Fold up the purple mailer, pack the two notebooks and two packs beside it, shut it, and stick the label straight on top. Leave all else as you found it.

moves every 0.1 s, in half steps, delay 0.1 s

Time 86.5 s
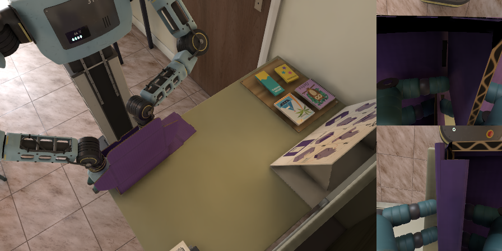C556 R418735350500600501574499567003t519493605i519512605m481513606r481494604e355638343 L458736384511599489573499568000t519518608i519504600m481493608r481507607e495673452

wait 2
R504504505t500504497i500495498m500496498r500506497
R504510505t500499500i500499500m500499500r500499500
R504514505t500498500i500502500m500502500r500498500
R504516505t500497499i500503499m500503499r500497499
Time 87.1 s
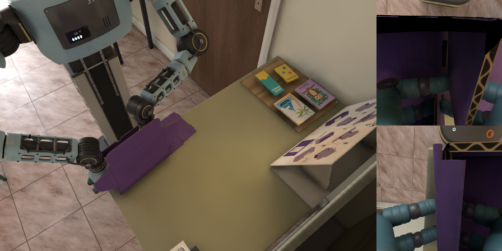C556 R418736350500600501574499568006t519491607i519513606m481514607r481492605e355639343 L458736384511599489573499568000t519518608i519504600m481493608r481507607e495673452

R502516504m500503499r500499499
R502518504i500502500
R503518502i500499500m500499500
R503520502i500497500m500496500r500500501
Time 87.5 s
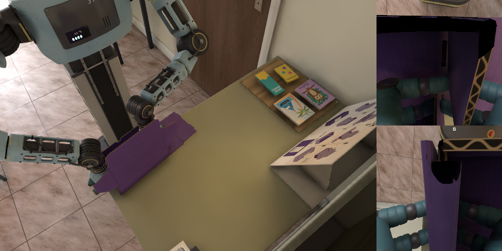C556 R418738351500600500573499568010t519489605i519516605m481517606r481490604e356639343 L458736384511599489573499568000t519518608i519504600m481493608r481507607e495673452

R500520503
hold
Rt500501500m500499500
Ri500499500
